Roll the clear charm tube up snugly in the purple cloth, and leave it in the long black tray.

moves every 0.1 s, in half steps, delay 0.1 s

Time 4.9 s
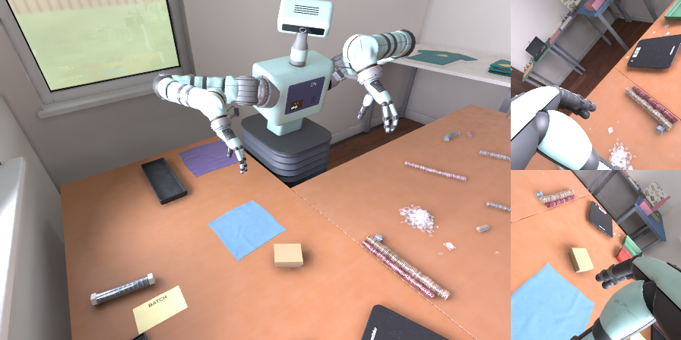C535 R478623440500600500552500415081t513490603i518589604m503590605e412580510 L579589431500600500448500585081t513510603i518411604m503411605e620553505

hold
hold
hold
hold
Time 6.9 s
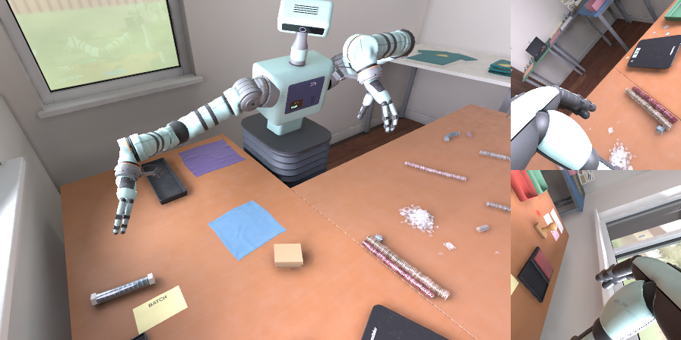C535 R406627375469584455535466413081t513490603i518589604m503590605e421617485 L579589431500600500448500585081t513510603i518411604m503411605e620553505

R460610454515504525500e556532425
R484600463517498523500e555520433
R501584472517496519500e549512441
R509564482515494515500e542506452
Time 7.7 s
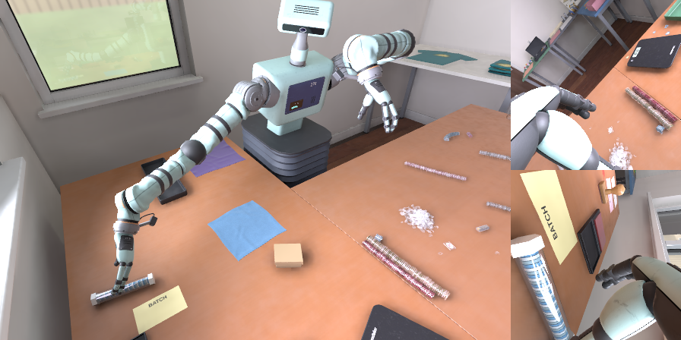C535 R399660362450582470543493410081t513490603i518589604m503590605e438625462 L580589431500600500448500585081t513510603i518411604m503411605e620554505

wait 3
R502494504
R502492506
R502492508
hold
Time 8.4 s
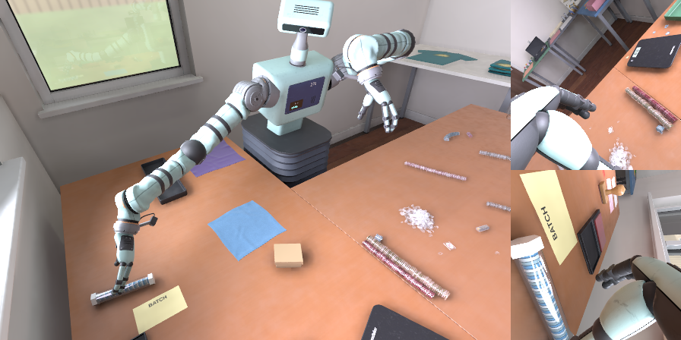C535 R399660362450582470543493410081t513490603i518589604m503590605e438625462 L579589431500600500448500585081t513510603i518411604m503410605e620554505

hold
R500516500t500501501i500499501m500498500
R500536498t500507501i500493501m500493500
R500542498498500500500t500511501i500488501m500488500
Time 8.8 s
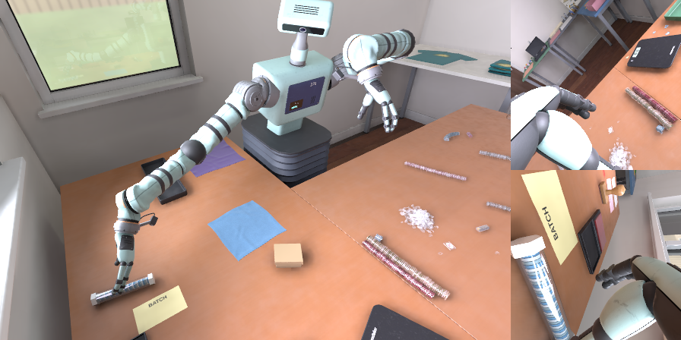C535 R399661362450582470543493410081t513490603i518589604m503589605e439625462 L579589431500600500448500585081t513510603i518411604m503411605e620553505

R500540500t500514501i500490500m500488500
R500534504t500512500i500494499m500488500
R502528504t500511500i500493499m500489500
R502514504t500505500i500496500m500495500
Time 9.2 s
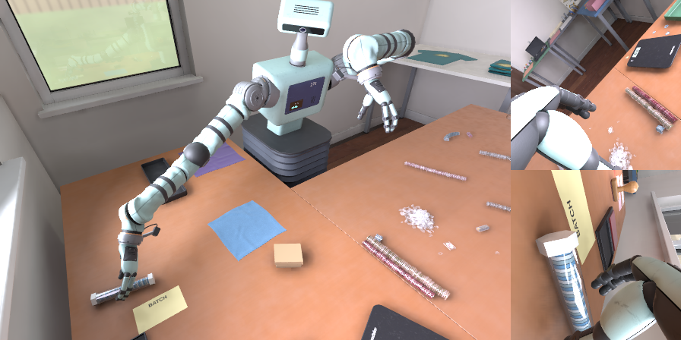C535 R399671362451582470543492410058t513504605i518575606m503575605e442626459 L579589431500600500448500585081t513510603i518411604m503411605e620554505

R502500504t500504500i500496500m500496500
Rt500501500i500500499m500499500
Rt500508499i500495499m500497499
Rt500502500i500498500m500497500
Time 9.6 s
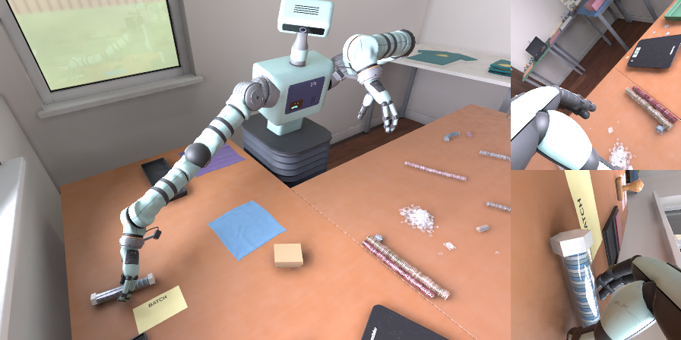C535 R399674361451581470543492410046t513511605i518570605m504569605e443626458 L579589431500600500448500585081t513510603i518411604m503411605e620553505

Rt500504500i500495500m500495500
Rt500504500i500495500m500496500
Rt500504500i500495500m500495500
Rt500504500i500495500m500495500
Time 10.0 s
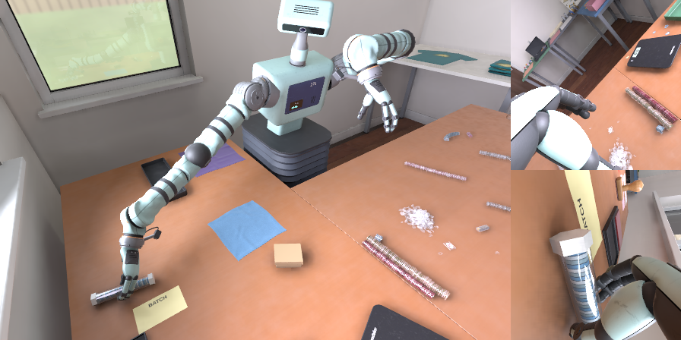C535 R399674361450581470543493410035t513516604i518564605m504564605e443626458 L579589431500600500448500585081t513510603i518411604m503411605e620553505

Rt500503500i500496500m500495500
Rt500504500i500496500m500495500
Rt500501500i501500500m499500500
Rt500506499i500498500m500500499
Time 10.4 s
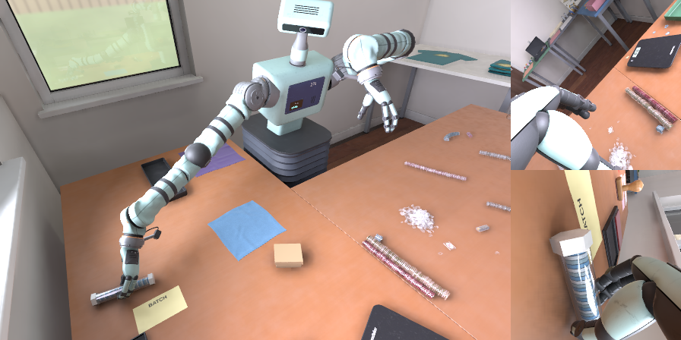C535 R399674361450581470543493410030t513517605i518561605m503559605e443626458 L579589431500600500448500585081t513510603i518411604m503411605e620553505

Rt500510498i500496499m500498499
hold
Rt500509498i500494499m500495499
hold
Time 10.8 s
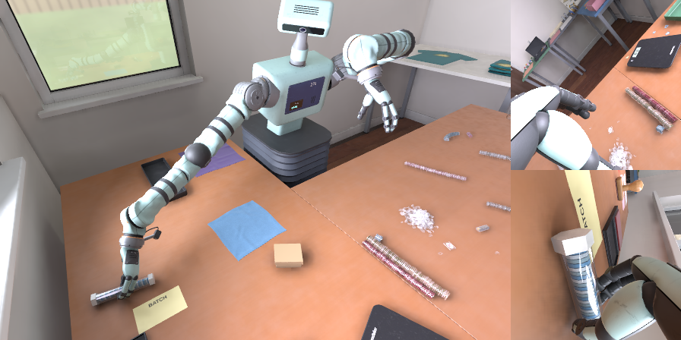C535 R399674361450581470543493410028t513520604i518561605m503560605e443626458 L579589431500600500448500585081t513510603i518411604m503411605e620553505

hold
R502476506 L506500504
R506456506 L512504505
R518442505 L520510507
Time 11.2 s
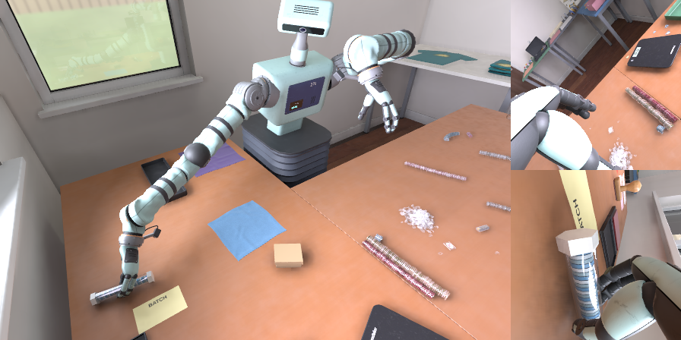C535 R399671362450581470543493410027t513520604i518560605m503559605e442626459 L580590431500600500448500585081t513510603i518411604m503411605e620554505

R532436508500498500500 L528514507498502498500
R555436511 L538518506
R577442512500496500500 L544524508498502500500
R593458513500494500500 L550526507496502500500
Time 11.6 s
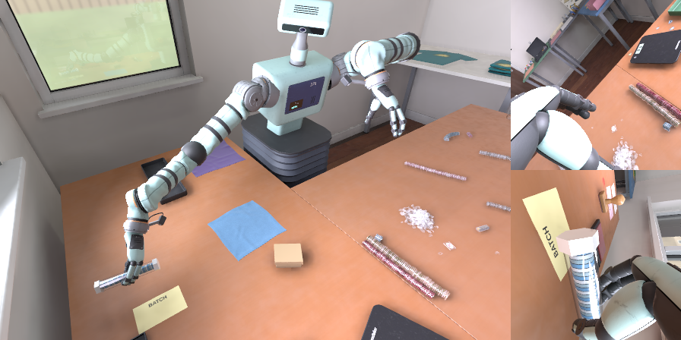C535 R408659363451581470543493410027t513520604i518560605m503559605e438628465 L587594432501600499449501586081t513510603i518411604m503410605e626556507

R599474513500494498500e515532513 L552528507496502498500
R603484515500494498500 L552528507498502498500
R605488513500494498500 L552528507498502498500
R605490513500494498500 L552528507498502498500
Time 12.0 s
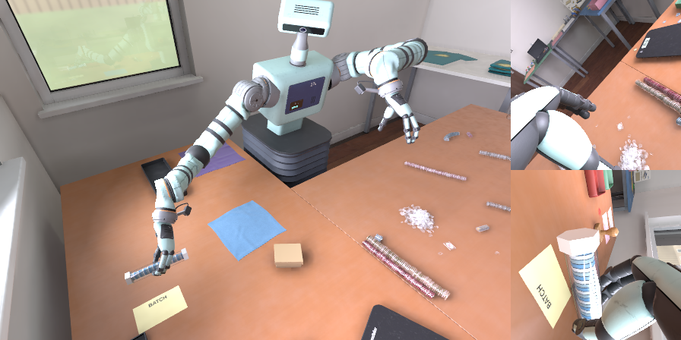C535 R430654365452581468547493412027t513520604i518560605m503559605e439635470 L598601432502600497450503587081t513510603i518411604m503410605e635562510

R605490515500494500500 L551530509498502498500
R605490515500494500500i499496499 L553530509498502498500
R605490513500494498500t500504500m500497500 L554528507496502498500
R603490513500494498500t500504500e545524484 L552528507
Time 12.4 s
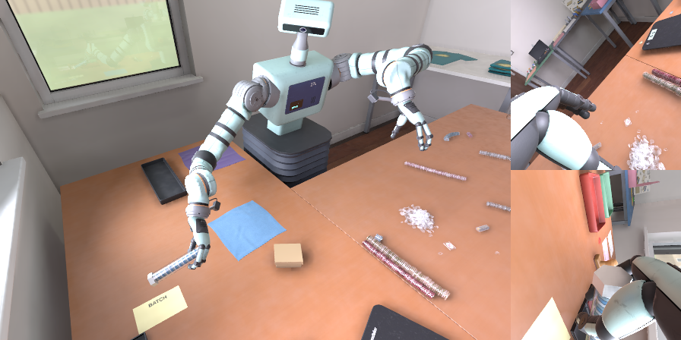C535 R453652367453581466551493414015t513527603i517554604m503556604e445640469 L610608433503600495451506587081t513510603i518411604m503410605e643568515

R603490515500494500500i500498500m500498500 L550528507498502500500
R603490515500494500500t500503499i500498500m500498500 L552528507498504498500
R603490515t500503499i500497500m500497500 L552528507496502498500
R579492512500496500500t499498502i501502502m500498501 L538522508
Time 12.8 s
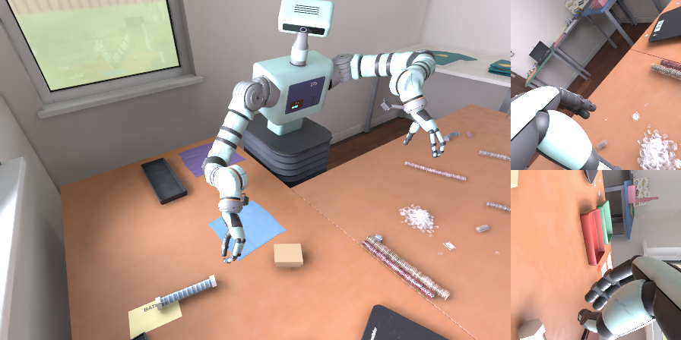C535 R475651369455581464554493416009t513531602i517552604m503553604e454645466 L622615434504600493453508588081t513510603i518411604m503410605e650574520

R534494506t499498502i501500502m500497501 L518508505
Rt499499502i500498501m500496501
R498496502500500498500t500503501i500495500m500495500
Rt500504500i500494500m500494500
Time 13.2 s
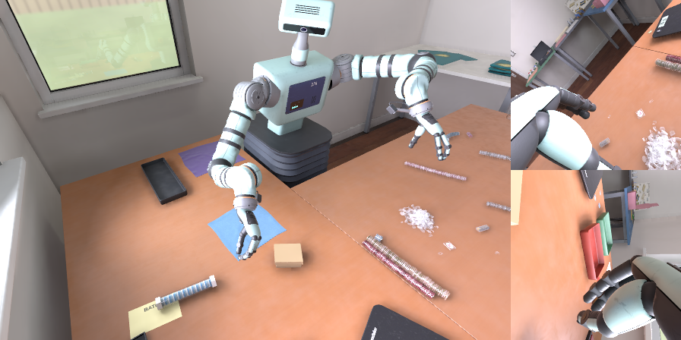C535 R483651370455581463555493417008t513530605i518551606m503549606e459646464 L625617434504600492453509588081t513510603i518411604m503411605e652576523

Rt500505500i500494500m500494500
Rt500501500i500498500m500501500
R490496499502500496500t500492500i500507500m500510500
R474498493505502490500t500485500i500515500m500514500
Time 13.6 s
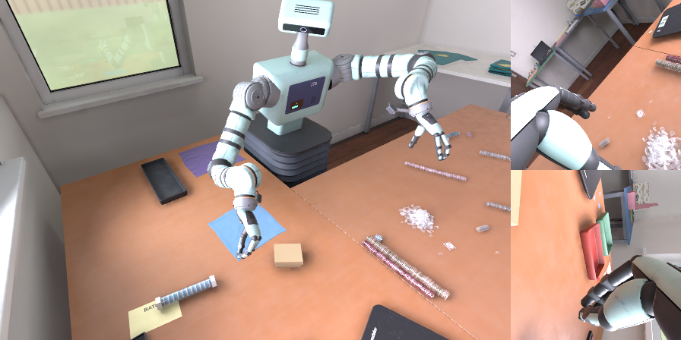C535 R483651370456582463555492417000t513533605i518546606m503545605e459646464 L625617434504600492453509588081t513510603i518411604m503411605e652576523

R453502488509504482500t500481500i500517500m500516500
R435506481513506475500t500481500i500518500m500517500
R425506478515506471500t500485500i500515500m500516500
R421506476517506471500
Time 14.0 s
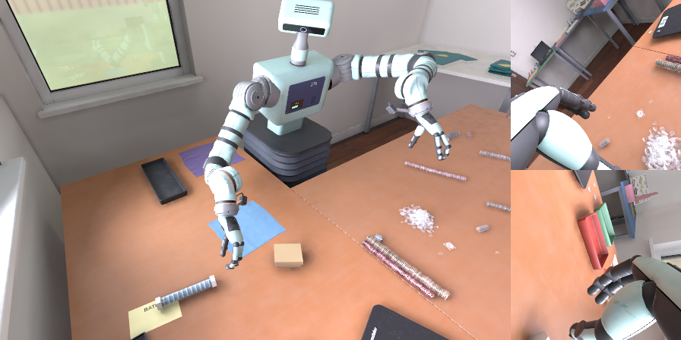C535 R472653367468590472551491414041t513513605i518566606m503565606e456644463 L625617434504600492453509588081t513510603i518411604m503411605e652576523

R421508476517506471500
R423510476515508471500
R425512478515508471500
R427516480515506473500
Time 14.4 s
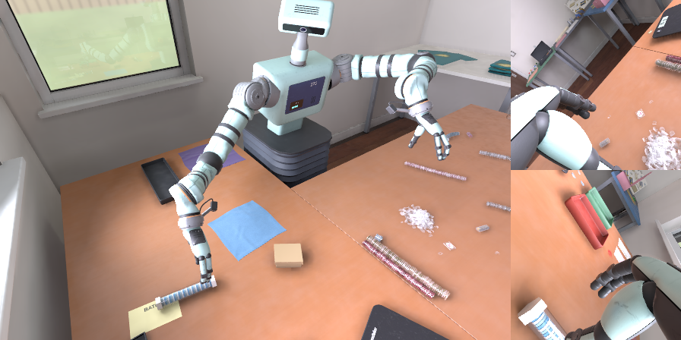C535 R455656361489598484544491411054t513506605i518573606m503573606e452636459 L625617434504600492453509588081t513510603i518411604m503411605e652576523

R443516485511504479500
R461510490507504486500
R480504497
R494498502
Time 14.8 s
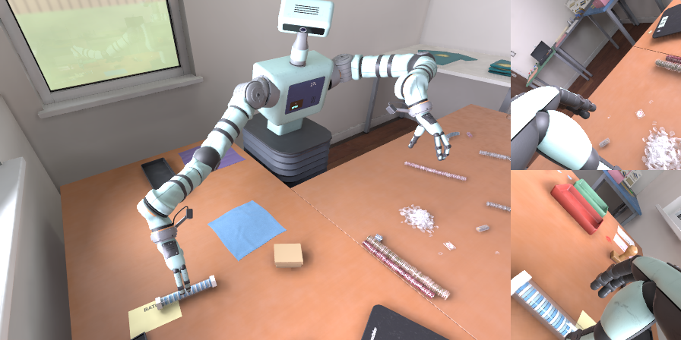C535 R444660358504600492540491409055t513506605i518573606m503573606e452626452 L625617434504600492453509588081t513510603i518411604m503411605e652576523

hold
hold
R502516504m500498500
R500536502t500503500i500497500m500495500
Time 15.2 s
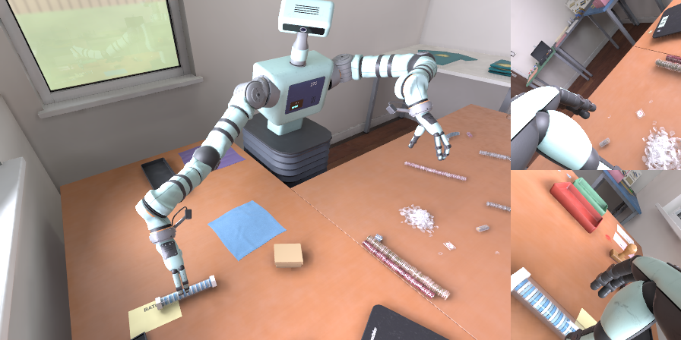C535 R444660358503600492540491409055t513506605i518573606m503573606e452626451 L625617434504600492453509588081t513510603i518411604m503410605e652576523

R500542502
R500538504
R500534504t500503500i500497500
R502528504t500501500i500500499m500499500
